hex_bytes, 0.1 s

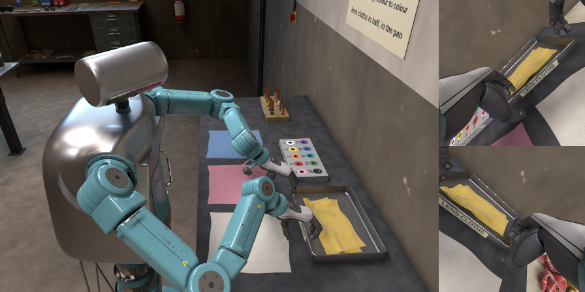R 215 756 723, 13 99 0, 99 -13 -1, 48, tips 15 15 125, 21 78 125, 4 78 125. L 190 754 923, 10 100 0, -99 10 3, 48, tips 15 -15 124, 21 -78 125, 4 -79 125. Base. Camera 846, -1 52 85, 100 3 0

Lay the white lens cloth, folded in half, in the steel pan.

7D07187FC83A8018197FA8008008008008008008008008008378C17F97DD7F97FB80C800800800800800800800800800800800800
